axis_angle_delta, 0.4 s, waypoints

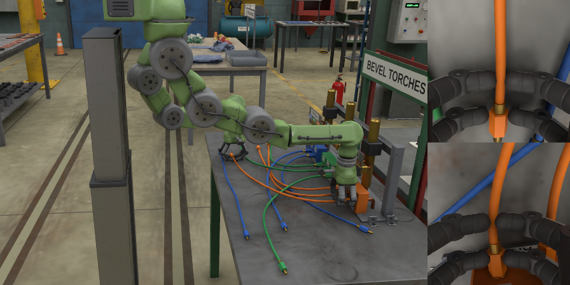R 641 -144 39, 4 8 -100, 8 99 9, 2, tips 19 -14 130, 18 5 132, -18 11 130, -18 -16 131. L 355 337 -2, -1 5 -100, -100 -9 0, 5, tips 18 12 130, 18 -9 130, -18 -16 130, -18 17 130. Base. Camera 53 -1364 738, 12 93 -36, 99 -12 1

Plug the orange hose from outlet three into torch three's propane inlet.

right position: 0.0 0.0 0.1; rotation: -0.26 -0.13 0.96 0.2; gripper: 0.0; thumb: -0.1 1.6 -1.1; index: 0.0 -2.7 -2.2; middle: 0.0 -2.3 -1.7; ring: 0.0 2.6 -1.7
left position: 0.0 0.0 -0.3; rotation: 0.44 0.88 0.17 0.2; gripper: 0.0; thumb: 0.0 -1.5 -1.1; index: 0.0 2.3 -1.8; middle: 0.0 2.5 -1.6; ring: 0.0 -2.5 -1.6
base: 0.0 0.0 0.0
